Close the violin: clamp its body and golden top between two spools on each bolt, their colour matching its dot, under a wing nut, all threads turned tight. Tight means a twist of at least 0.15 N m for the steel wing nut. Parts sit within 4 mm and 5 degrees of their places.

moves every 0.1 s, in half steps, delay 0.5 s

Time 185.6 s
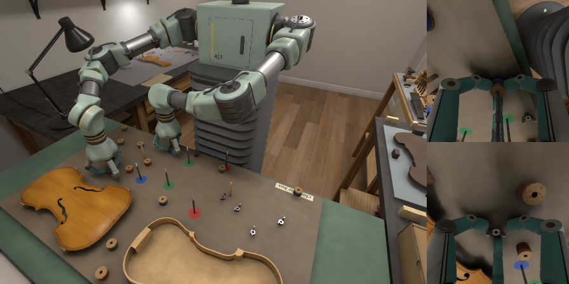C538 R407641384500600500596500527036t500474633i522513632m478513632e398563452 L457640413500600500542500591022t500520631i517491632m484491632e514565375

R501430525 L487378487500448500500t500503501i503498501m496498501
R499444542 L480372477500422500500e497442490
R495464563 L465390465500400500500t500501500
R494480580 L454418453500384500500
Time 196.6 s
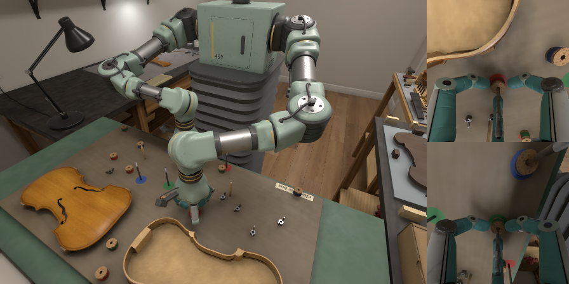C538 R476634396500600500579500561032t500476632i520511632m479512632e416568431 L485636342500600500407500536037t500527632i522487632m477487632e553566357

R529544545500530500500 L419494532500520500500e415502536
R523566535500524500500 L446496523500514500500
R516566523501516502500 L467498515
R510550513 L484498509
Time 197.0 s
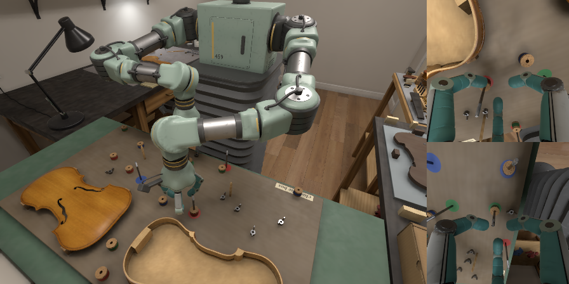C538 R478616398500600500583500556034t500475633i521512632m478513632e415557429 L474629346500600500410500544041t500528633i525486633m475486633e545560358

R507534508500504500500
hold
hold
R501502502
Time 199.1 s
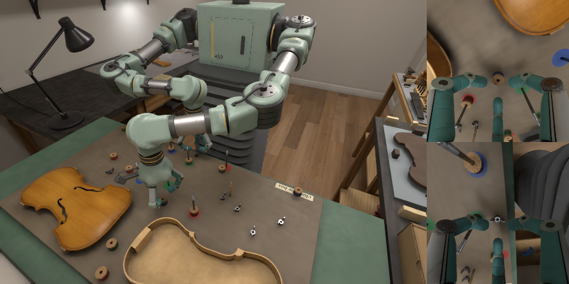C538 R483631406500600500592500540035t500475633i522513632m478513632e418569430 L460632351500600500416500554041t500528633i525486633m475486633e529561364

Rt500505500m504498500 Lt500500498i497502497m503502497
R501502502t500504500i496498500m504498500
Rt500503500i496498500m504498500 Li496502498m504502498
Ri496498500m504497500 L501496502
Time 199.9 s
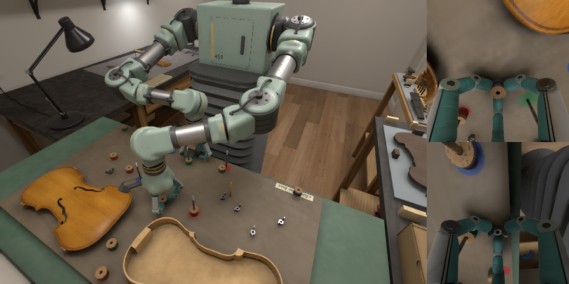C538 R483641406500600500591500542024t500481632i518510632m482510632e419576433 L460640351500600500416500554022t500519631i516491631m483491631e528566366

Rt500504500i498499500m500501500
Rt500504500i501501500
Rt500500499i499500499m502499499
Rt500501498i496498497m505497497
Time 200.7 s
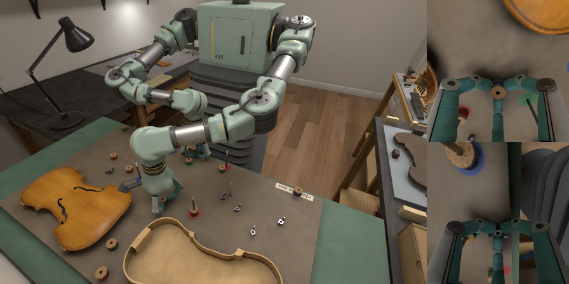C538 R483641406500600500591500542012t500487633i512507632m487508633e419576433 L460640351500600500416500554022t500519631i516491631m483491631e528566366

R481396504 L498402508500498500500t500498500
R458372508i497500499 L492378514500494500500
R432368515 L484372521500490500500
R402388518 L476390530500486500500t500498499e478442502
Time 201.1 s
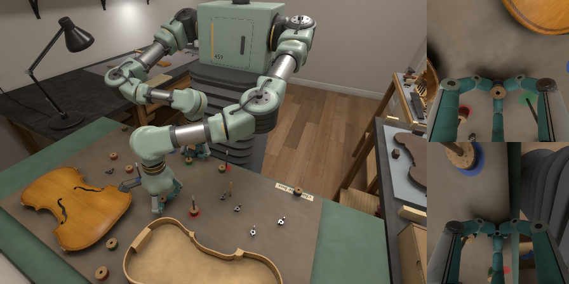C538 R483640406500600500591500542010t500487632i510505632m488507632e419576433 L460639351500600500416500554022t500519631i516491631m483491631e528566366

R377416524 L467418538500482500500e468462512
R359448525 L457452549500478500500
R349472527 L447474557500474500500
R344488527 L443490561500470500500
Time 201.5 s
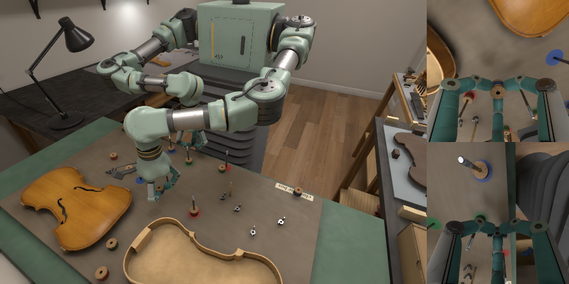C538 R479625406500600500591500542010t500487632i511505632m488507632e415567432 L459624352500600500415500553021t500519632i516491631m483491631e529558364

R342496528 L440494563500468500500
R342506528 L442496562500468500500
R345520529 L447496559500470500500
R353544526 L456498551501474502500
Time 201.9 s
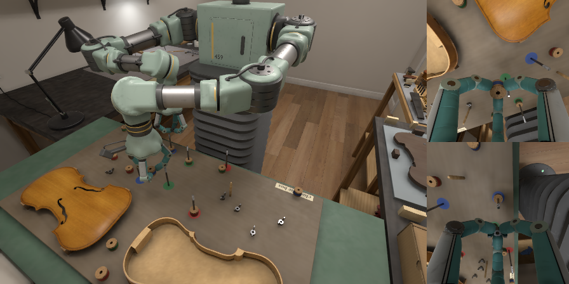C538 R460612409500600500591500542010t500487632i511505632m488507632e402555443 L454612358500600500410500544021t500519632i516491631m483491631e525550364

R365566524 L463498543501478502500
R389574521 L473498532501484502500
R414568516e495520542 L479498524500488500500
R444550512e498514524 L489498516
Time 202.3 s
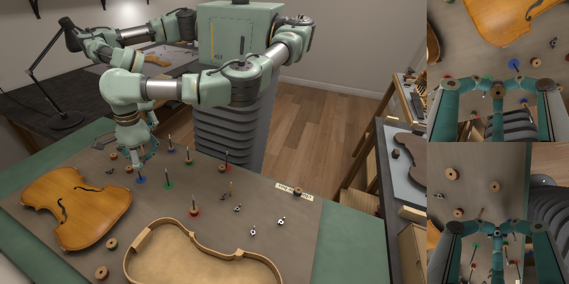C538 R435612414501600500591499542010t500487632i511505632m488507632e390550464 L444611367500600500404500528021t500519632i516491631m483491631e516550370

R469532507
R486516504 L501498506498498501500
hold
R498500501
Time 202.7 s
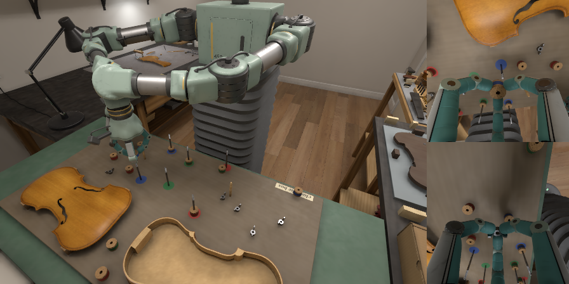C538 R414622417501600500591499542010t500487632i511505632m488507632e386552479 L438611374500600500401500517021t500519632i516491631m483491631e509551376

hold
hold
Ri496500498m505496496 L503496501
hold
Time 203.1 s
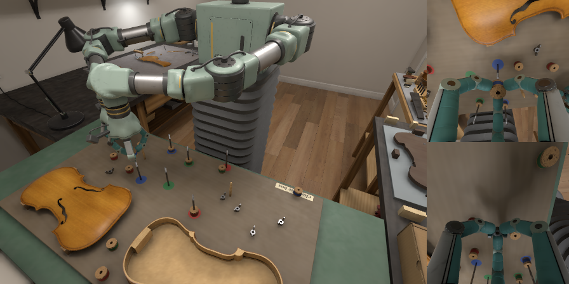C538 R408628418500600500591500542010t500487632i511505632m488507632e385554483 L436612376500600500401500515021t500519632i516491631m483491631e507551378

hold
hold
hold
R504496500 Lt500498498i497501499
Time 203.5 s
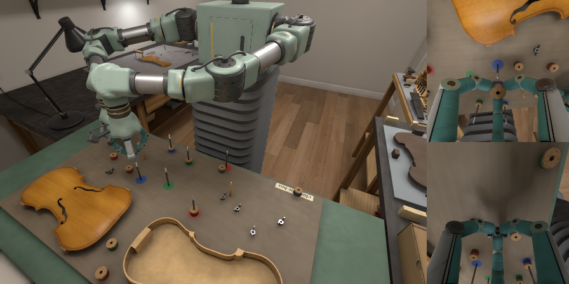C538 R408628418500600500591500542010t500487632i511505632m488507632e385554483 L436612376500600500401500514021t500519632i516491631m483491631e507551377

R506496499 L505498501
hold
hold
hold
hold
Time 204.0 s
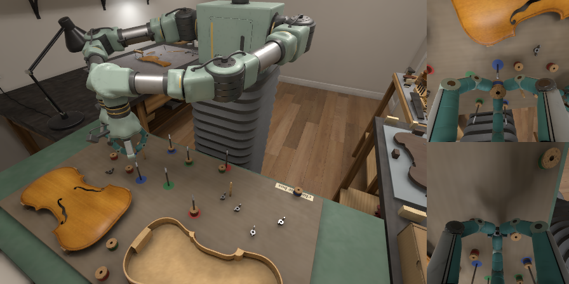C538 R408628418500600500591500542010t500487632i511506632m487506632e385554483 L436611375500600500401500514021t500519632i516491631m483491631e507551378

R503502501t500504497i493498496m508496494 L505502501t500496498i494504497m506503497
R503512501t500508495i489496493m512493491 L505508501t500493496i490506493m510506494
R503528501m513493491 L504520500t500492496i489506493m511506494
R503542501 L503530501
R503552501i490496493 L503534501
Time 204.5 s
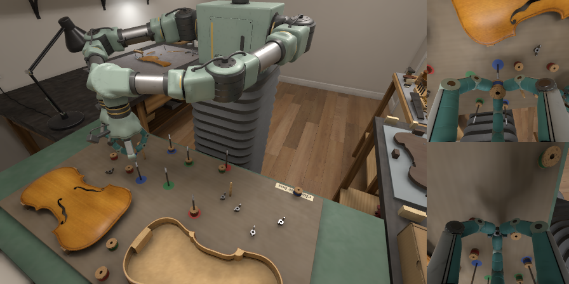C538 R408628418500600500591500542010t500487632i511506632m487506632e385554483 L436612375500600500401500514021t500519631i516491632m483491631e507551377

R503554501m513493491 L504532502
R503546501 L504524502
R503532501 L504514502
R503516501
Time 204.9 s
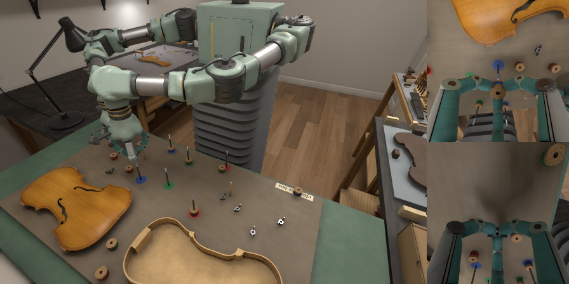C538 R408631418500600500591500542008t500488631i509505631m488506632e386555483 L436614375500600500401500514020t500518631i515491631m484491631e508552377

hold
hold
R503498501
hold
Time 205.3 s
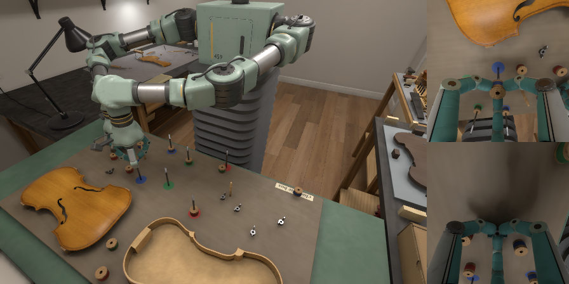C538 R408639418500600500591500542008t500488631i509505631m488506632e387559482 L436619375500600500401500514020t500518631i515491631m484491631e507555378

hold
R503496501500496500500t500503498i495498497m507496496 L504504500t500494496i491505494m509505494
R503496501500492500500t500499500i499500500m501500500 L504512500t500494497i491505495m509505495
R503496501500496500500t500498500i501501500m499501500 L505530501i492505495m508504495e494530513
R503496501500502500500t500497500i502502500m498501500 L505546501t500495497
R503496501500500500500t500497499i503502499m497502499 L504562502
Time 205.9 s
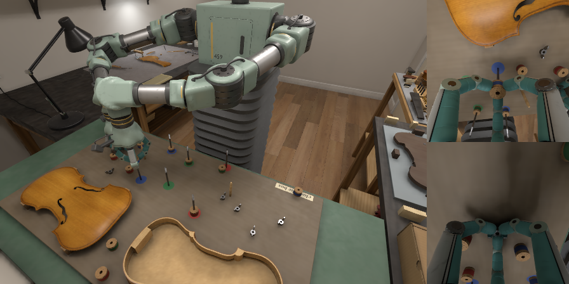C538 R408641418500600500591500542008t500488631i509505631m488506632e387561482 L436620375500600500401500514020t500518631i515491631m484491631e507556378

R503496501501496502500t500492501i509505500m493504499 L503572501i492504496
Rt500489501i511507501m490506500 L503572501500500500500m507504496
Rt500491501m493504500 L505566501i493504496
R504498502498498501500 L505552501
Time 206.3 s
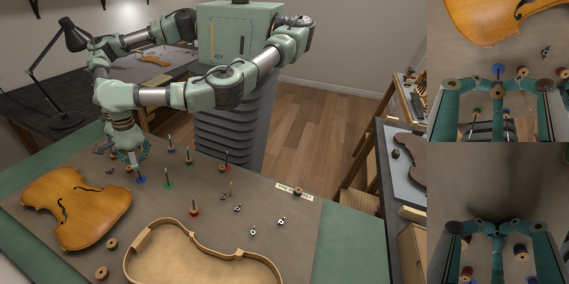C538 R408641418500600500590500544012t500486632i510506632m486507633e387561482 L436622375500600500401500514020t500518631i515491631m484491631e507557379

Ri502501500 L503536501t500496498i495503497m506503497
Ri501500500 L503520501500494500500t500499499i498501499m502501499
R503496501 L503506501500492500500t500501500i501500500m499500500
L505500501500496500500t500502500i502499500m498499500
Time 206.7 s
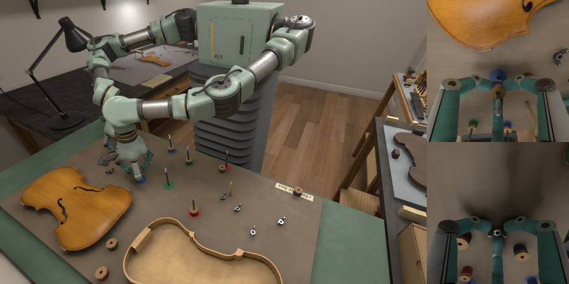C538 R408641418500600500589500545030t500477632i519511632m479511632e387560481 L436633375500600500401500514020t500518631i515491632m484491631e507564382

R503494501t500501500m501500500 L505496501501502502500t500503500i503498500m497498500
R503482501 L505486501501506502500t500504500i504498500m497498500
R503470501 L504472502t500507500i506496500m495496500
R503470501 L504446502t500505501m496497501
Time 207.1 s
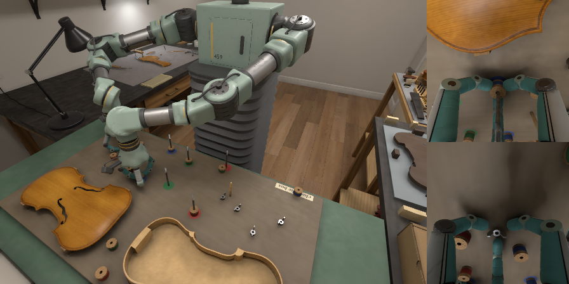C538 R408641418500600500589500545036t500474632i522513632m477513632e387561482 L436640375500600500401500513021t500519631i516491632m484491631e506568384

R503478501 L504424502i503498501
Rm500500501 L504402502t500501501
R504486500 L505390501
R511454496 L513388499
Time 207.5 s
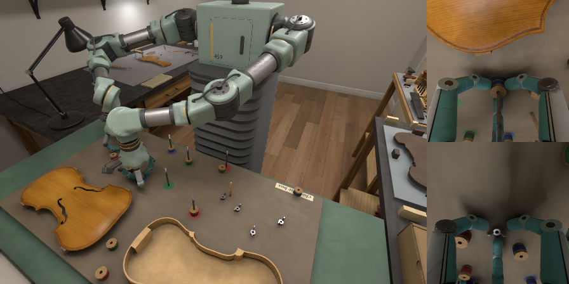C538 R408640418500600500589500545035t500475632i522513632m478513632e387560482 L436639375500600500401500513028t500522631i519489632m481489632e506568384

R522416490 L527394495e520444467
R541382476 L556416485e548462451
R565372461500498500500 L586438477
R593388445 L619464465
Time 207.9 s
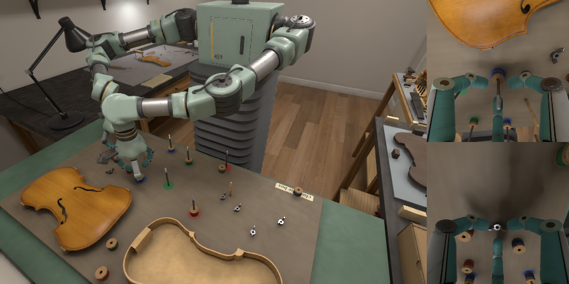C538 R408637418500600500589501545035t500475632i522513632m478513632e386559482 L436628375500600500401500514037t500527632i523487633m477487632e507563381

R612416434502496499500 L642482458
R627448425e542482371 L659492455
R636474420502496499500 L667496453
R640488418500496500500 L672498452e659508446
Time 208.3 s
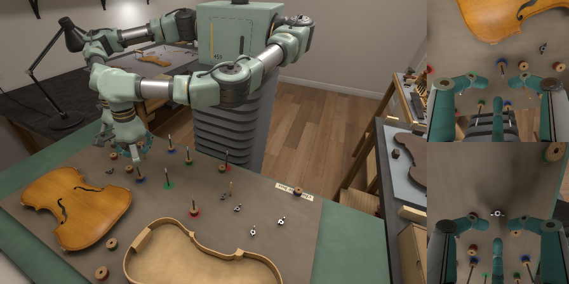C538 R411625416500600499589501545035t500475632i522513632m478513633e386554481 L441613374500600500401500514037t500527633i523487633m477487632e511553375

R643496416500494500500 L674498453e663504457
R643496416500494500500 L674498453e666504470
R645498415500494500500 L676498452e668500482
R645498415500494500500 L675498450
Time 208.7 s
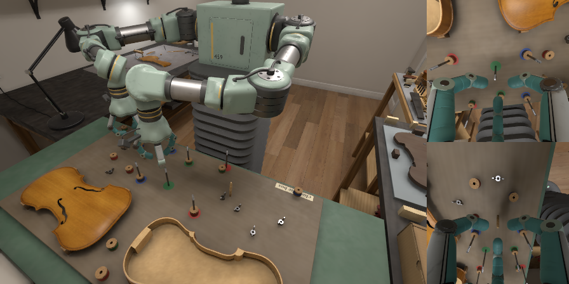C538 R428612405500600500588500547035t500475632i522513632m478513633e389548466 L462610367499600500401499514037t500527633i523487633m477487632e530552362

R643498416498494501500 L673498451
R643498416498494501500 L673498451
R641498417497494499500 L672498452
R640496415 L665496456
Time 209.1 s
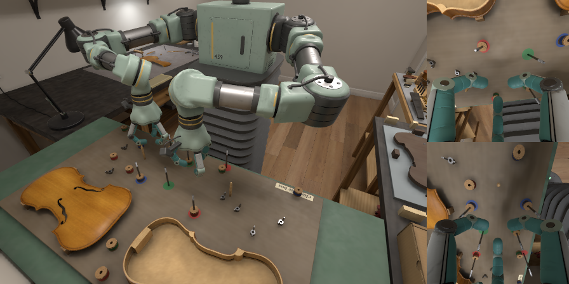C538 R450611391500600500587500549035t500475632i522513632m478513633e400549444 L489610359499600500401499514037t500527633i523487633m477487632e556553354

R639498416499496498500 L652496459
R633508422 L627496467
R621522429500496500500 L599496474499500498500
R599546444 L564496483
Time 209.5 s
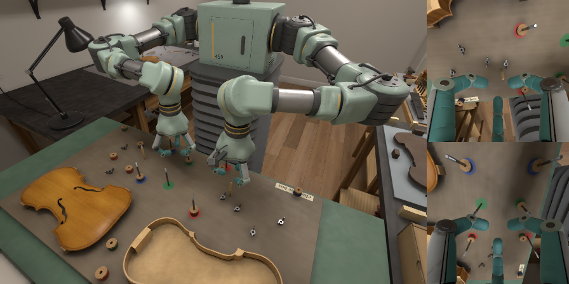C538 R472612377499600501585500552035t500475632i522513632m478513633e417550425 L516610351499600500401499514037t500527633i523487633m477487632e584552354

R576564455497498499500 L539496491
R549572473 L519498496
R529568483
R515550494
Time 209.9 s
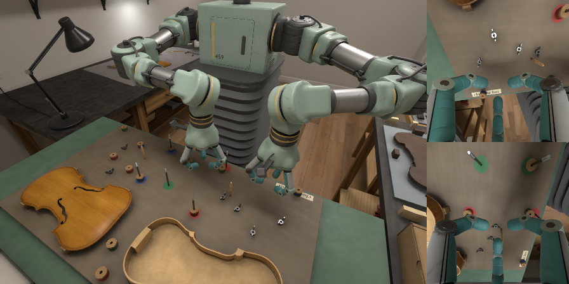C538 R494612363500600501584500554035t500475632i522513632m478513633e439549412 L539610344499600501401499514037t500527633i523487633m477487632e606549360

R506532499
R501516502
hold
R500502504
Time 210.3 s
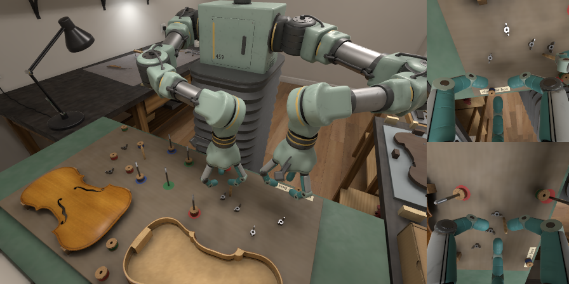C538 R506622356500600501584500555035t500475632i522513632m478513633e457554407 L546610342500600500401500514037t500527633i523487633m477487632e613548363

L499496503
R500498504
hold
hold
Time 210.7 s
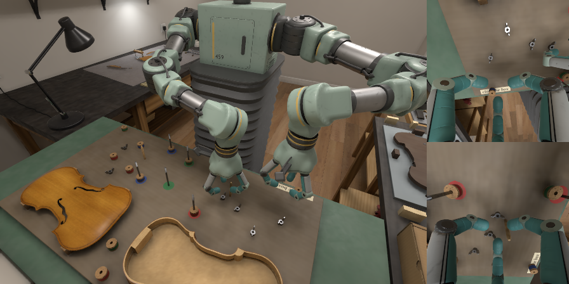C538 R507628355500600500584500555035t500475632i522513632m478513633e461559407 L546610342500600500401500514037t500527633i523487633m477487632e613548363

hold
hold
R496496505 L496496505
R494496506
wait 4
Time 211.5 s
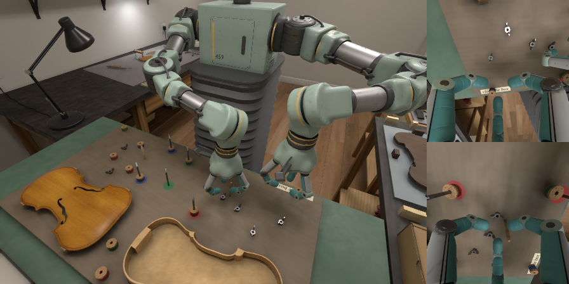C538 R508628355500600500584500555035t500475632i522513632m478513633e461559407 L546610342500600500401500514037t500527633i523487633m477487632e613548363

R499504503500498500500
R499512503500496500500 L499498503
R498530504500492500500
R498542504500490500500
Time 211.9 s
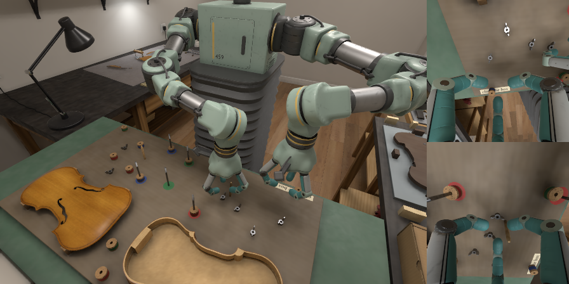C538 R507628355500600500584500555035t500475632i522513632m478513633e460559407 L546610342500600500401500514037t500527633i523487633m477487632e613548363

R498552504
R499554503500494500500
R499546503
R499532503t500504500i496498500m504498500
R498518504m505497500
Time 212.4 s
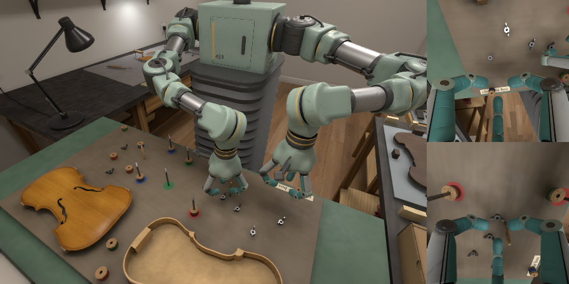C538 R507630355500600500583500556035t500475632i522513632m478513633e460560408 L546610342500600500401500514037t500527633i523487633m477487632e613548363

Rt500504500i496498500 L499496503
Rt500503500i496498500m505497500
Rt500503500i496498500m505498500
Rt500503500i496497500m504498500
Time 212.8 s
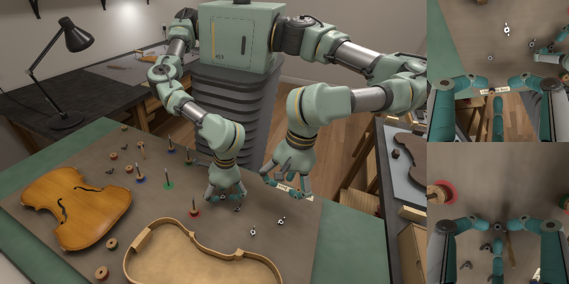C538 R507639355500600501580500560035t500475632i522513632m478513633e463565408 L546610342500600500401500514037t500527633i523487633m477487632e613548363

Rt500503500i496497500m504498500
Rt500504500i496497500m504497500
Rt500504500i496498500m504497500
Rt500504500i496498500m504497500
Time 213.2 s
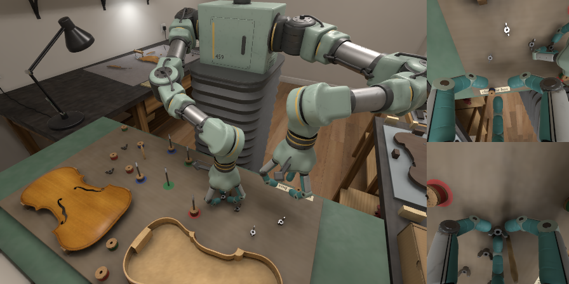C538 R507641355500600500580500560025t500479632i518511633m483510633e463567409 L546610342500600500401500514037t500527633i523487633m477487632e613548363

Rt500500499i499500499m501499499
Rt500501498i496498497m504498497
R498498504t500501498 L498498504t500501500i501499500m498499500
R499484503t500503499i495498497m506497497 L493498511500496500500
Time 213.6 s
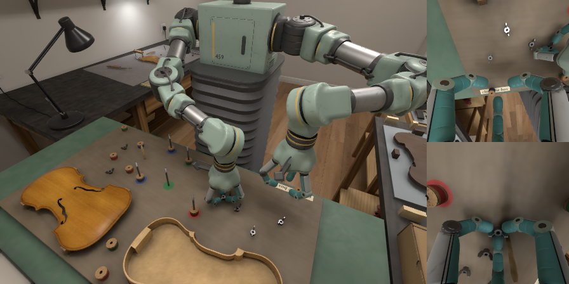C538 R507641355500600500580500560016t500483632i514508633m487508633e463567409 L546610342500600500401500514037t500527633i523487633m477487632e613548363

R498462504 L483496522500492500500
R492426502 L464496545500482500500
R479394501e467442492 L442496567500472500500
R454372497 L419496592500460500500
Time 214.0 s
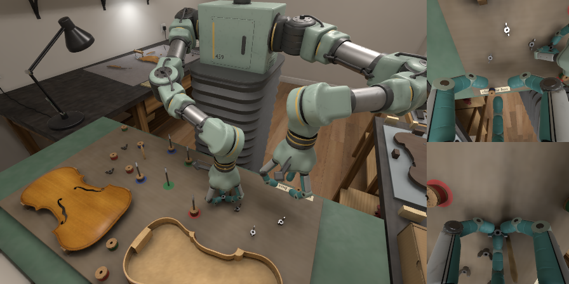C538 R507641355500600500580500560013t500484632i512506632m488507633e463567409 L546610342500600500401500514037t500527633i523487633m477487632e613548363

R427368494 L403496611500448500500
R397386491500498500500 L392498624500438500500
R373416489 L384498631500434500500e374552467
R355458486 L386498630500436500500e359556474
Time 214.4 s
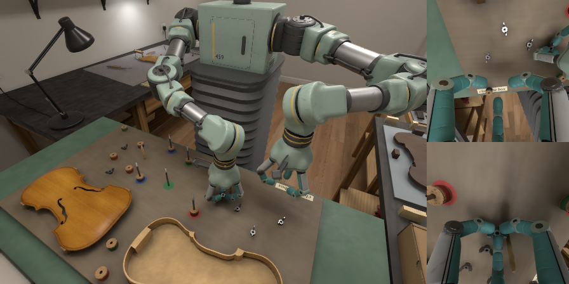C538 R506637355500600500580500560011t500486632i511505631m488506633e462564408 L544610344500600500401500511040t500528633i524486633m475486633e612548362

R346496484500498500500 L394496623500440500500
R349534484 L410496604500450500500
R359562486500498500500 L430498583500462500500
R383572490500498500500 L454508555501476502500
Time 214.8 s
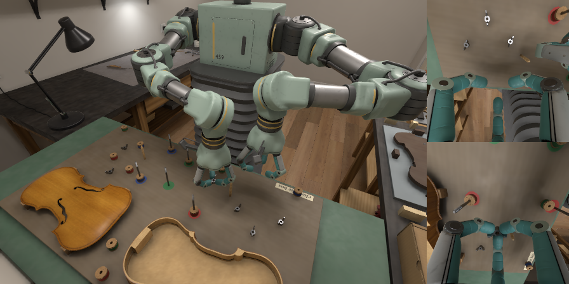C538 R497618354500600500580500560011t500486632i511505631m488506633e452552408 L530610359500600500401500486040t500528633i524486633m475486633e600552358

R410568493 L472524535501486502500
R440550496 L488550519500492500500
R464534498 L494574510
L499582505500498500500
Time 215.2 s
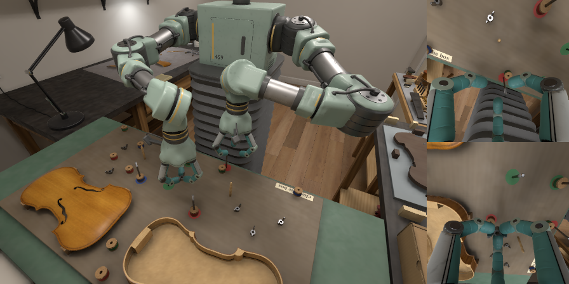C538 R474614351500600500579500561011t500486632i511505631m488506633e439549412 L513610378500600500411500455040t500528633i524486633m475486633e578560354

R492508502 L500576504e512536512
L501556502
R498498504 L501536502
L499518503
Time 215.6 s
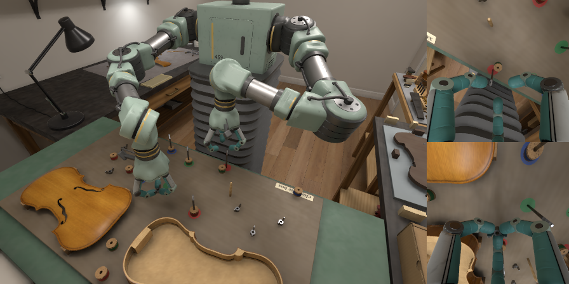C538 R458625349500600500579499561011t500486632i511505631m488506633e434555415 L507613385500600500416500445040t500528633i524486633m475486633e569565355

L499508503
hold
hold
hold
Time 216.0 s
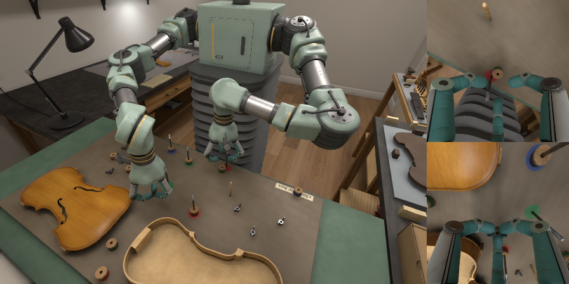C538 R456628349500600500579500561011t500486632i511505631m488506633e434556415 L507625386500600500417500444040t500528633i524486633m475486633e571571357

R499502503t500502498i495499497m506497496 L499508503
R499512503t500505497i493497496m509495494 L499520503
R500528504i492497495 L499542503
R500542504 L501556502e504526511
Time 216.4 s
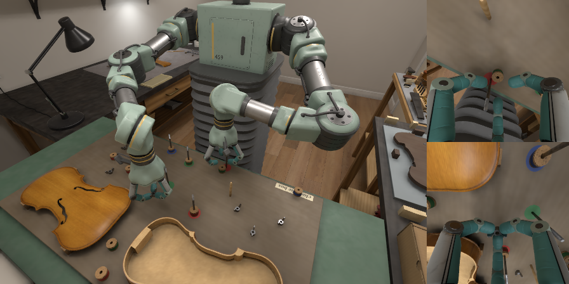C538 R455628349500600500579500561011t500486632i511505631m488506633e434556415 L507628386500600500417500444040t500528633i524486633m475486633e571572358

R500552504m509495494 L501558502e503520510
R499556503 L501546502t500495500i496503500m504502500e501512506
R499546503 L501528502t500488500i489507500m510506500e499504503
R502534503t500503498i495498497m507496495 Lm510506500
